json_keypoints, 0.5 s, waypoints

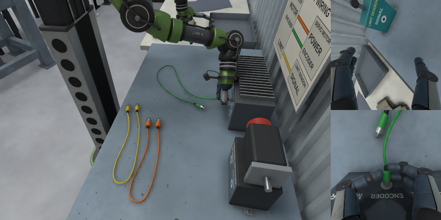R 552 -148 45, -1 0 -100, -6 100 0, 8, tips 0 -13 127, 12 11 130, -12 13 131. L 430 271 145, 70 10 -71, -64 -35 -68, 126, tips 0 75 145, 12 -74 147, -12 -74 147. Base. Camera 465 -812 645, -16 68 -71, 98 19 -4
{"right": {"points": [552.6, -147.1, 164.6, 552.6, -161.4, 44.6, 550.9, -133.8, 44.5], "thumb": [0.0, -12.7, 126.7], "index": [11.5, 10.9, 130.1], "middle": [-11.5, 13.3, 130.9]}, "left": {"points": [346.2, 258.5, 230.0, 383.4, 245.1, 95.2, 476.9, 296.4, 195.0], "thumb": [0.0, 75.2, 145.4], "index": [11.5, -74.1, 146.5], "middle": [-11.5, -74.1, 146.5]}, "base": [0.0, 0.0, 0.000]}

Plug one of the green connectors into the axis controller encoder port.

{"right": {"points": [556.4, -146.6, 164.7, 555.9, -157.2, 44.8, 554.7, -137.2, 44.7], "thumb": [0.0, 0.3, 118.7], "index": [11.5, 0.0, 124.2], "middle": [-11.5, 0.6, 124.5]}, "left": {"points": [346.1, 258.6, 230.2, 383.1, 245.3, 95.3, 476.8, 296.5, 195.1]}, "base": [-0.2, 0.0, 0.000]}
